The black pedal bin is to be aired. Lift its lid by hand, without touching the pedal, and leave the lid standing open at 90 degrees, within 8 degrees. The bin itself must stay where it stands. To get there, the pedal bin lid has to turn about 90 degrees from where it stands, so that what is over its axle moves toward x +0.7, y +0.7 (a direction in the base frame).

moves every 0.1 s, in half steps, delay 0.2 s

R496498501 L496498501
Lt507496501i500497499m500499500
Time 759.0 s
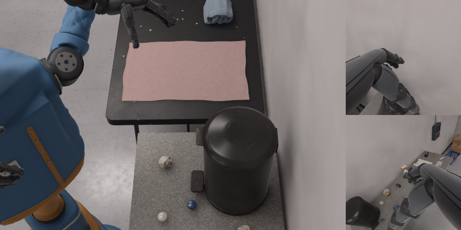C553 R391720390560567543542519412096t517487622i529606624m506607625r482607621e309715335 L472715475554557438422504437096t517513622i529394624m506393625r482393621e423724558

Lt537474501i501488494m500491498r500496499
Lt558444488i503473483m500475493r499487495
Lt551419468i504468476m500467487r497473485
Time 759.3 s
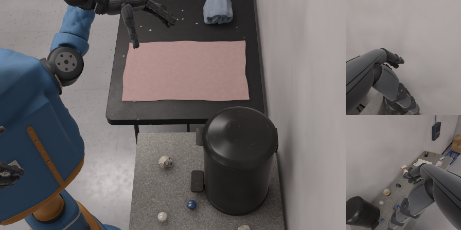C553 R391720390560567543542519412096t517487622i529606624m506607625r482607621e309715335 L472716475553557438422504437096t521510623i529392623m506392625r482393621e423724558

Lt512412454i503476481m500470484r497470480
Lt484435462i501488489m500479484
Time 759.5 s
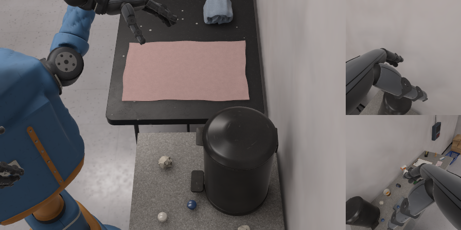C553 R391720390560567543543519412096t517487622i529606624m506607625r482607621e309715335 L472716475553557438422504437084t566477619i531378615m506376621r481384618e423724558

Li501495494m500488489
Li500498498r499495495
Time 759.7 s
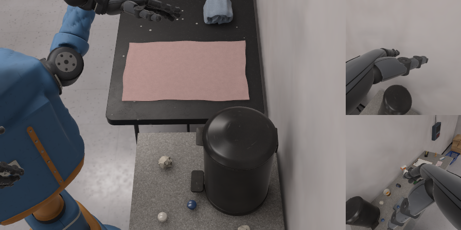C553 R391720390560567543543519412096t517487622i529606624m506607625r482607621e309715335 L472716475553557438422504437043t579419586i533363604m506356610r479363604e423724558

Lt494496498i500498498
Lt496498499m500499499e514506499
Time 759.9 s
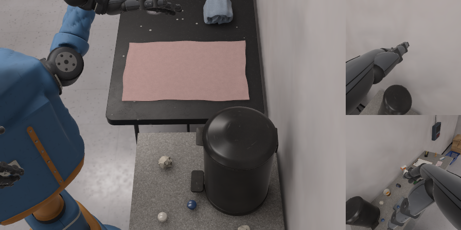C553 R391720390560567543543519412096t517487622i529606624m506607625r482607621e309715335 L472716475553557438422504437029t565401576i533362603m506350604r478359600e423724558

Le537512493
Li500499499e551518489
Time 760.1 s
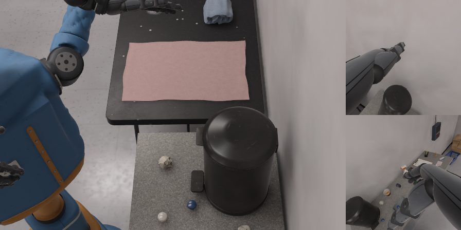C553 R391720390560567543543519412096t517487622i529606624m506607625r482607621e309715335 L472716475554557438423504437027t560398574i533361601m506348602r478356597e424724558

Le552518485
Li500499499e548518486
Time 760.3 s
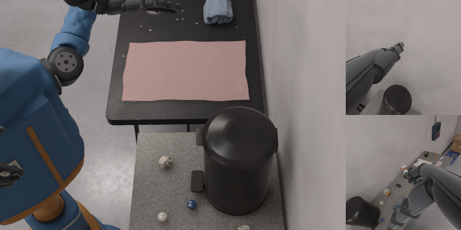C553 R391720390560567543543519412096t517487622i529606624m506607625r482607621e309715335 L472715475553557438422504437027t558397574i533360601m506347601r478355597e429726557

L507504496500504502500e557526481
L526516489500510508500i500499499e564538478
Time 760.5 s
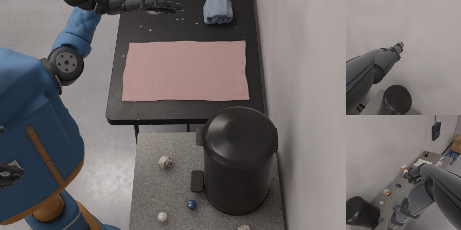C553 R391720390560567543542519412096t517487622i529606624m506607625r482607621e309715335 L472716475553557438422504437027t557397574i533360600m506347601r478355597e435728555

L546532478501516514500e570552474
L564548467504520516500i500499499e576566466
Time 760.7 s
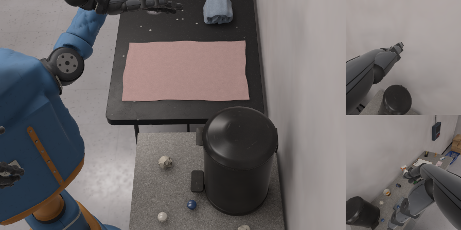C553 R391720390560567543542519412096t517487622i529606624m506607625r482607621e309715335 L474717474551558437421503439027t557397574i533359600m506347601r478355597e442732553

L566558461504522516500e576574456
L560558458505518513500i500499499e576578448
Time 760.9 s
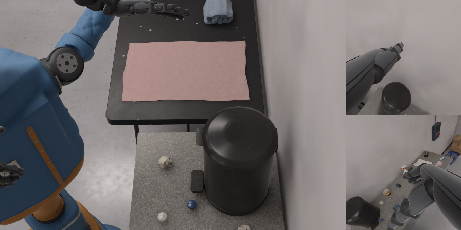C553 R391720390560567543542519412096t517487622i529606624m506607625r482607621e309715335 L478720472545560435418499443027t557397574i533359599m506347601r478355597e446735551

L549558457509516510500e579586428
L545564451510514508500i500499499e560576437
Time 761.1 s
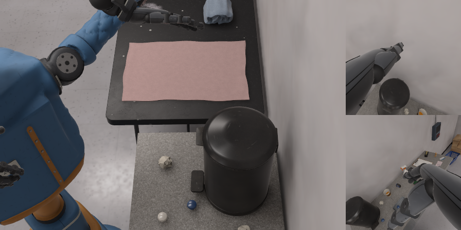C553 R391720390560567543542519412096t517487622i529606624m506607625r482607621e309715335 L485726468536564432414495450028t557397574i533359599m506347601r478355597e454744547

Re502502500 L544572446512514505500e525550469
L541576448513512501500i500499499e504528491
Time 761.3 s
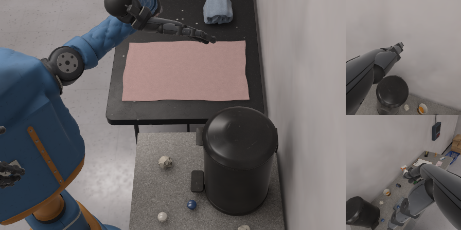C553 R392720390560567543542519412096t517487622i529606624m506607625r482607621e309715335 L492735462527568432410492457028t557397574i533358598m506347601r478355597e466757536

L537578451514510499500e503514495
L532582448516510496500e508516490
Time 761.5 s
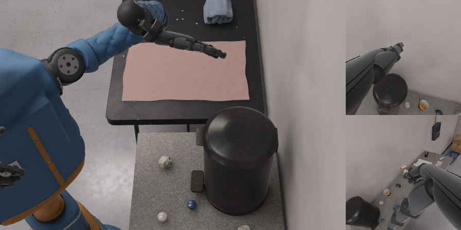C553 R391720390560567543542519412096t517487622i529606624m506607625r482607621e309715335 L498744455522572434408493461028t557397574i533358597m506347601r478355597e466760535

L528582449517508494500e515530478
L522584449516508492500
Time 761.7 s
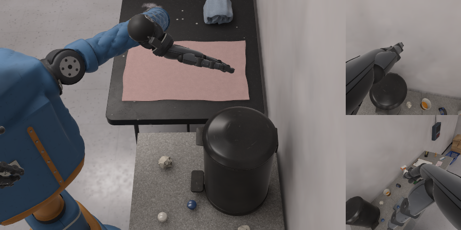C553 R391720390560567543542519412096t517487622i529606624m506607625r482607621e309715335 L502753450520576438407495464028t557397574i533357597m506347601r478355597e467762534

L518588450518508489500
L513592453519508487500
